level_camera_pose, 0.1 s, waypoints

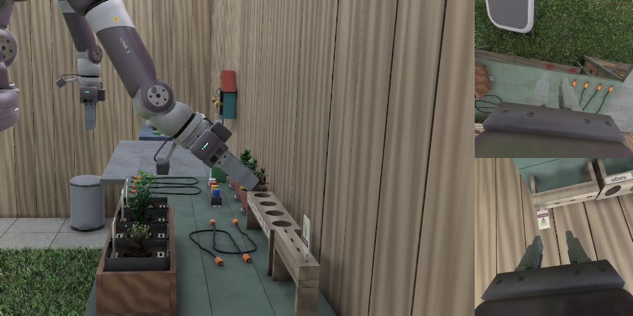R 27 221 953, 77 63 10, -13 0 99, 47. L -458 231 1661, 0 100 1, -13 -1 99, 24. Base. Camera 495, 1 19 98, 100 -4 0
R507555488577563510487500599047 L385558665500600501487499599024 B500500500

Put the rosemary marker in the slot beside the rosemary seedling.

R521562481579560511487500599047 L385558665500600500487500599024
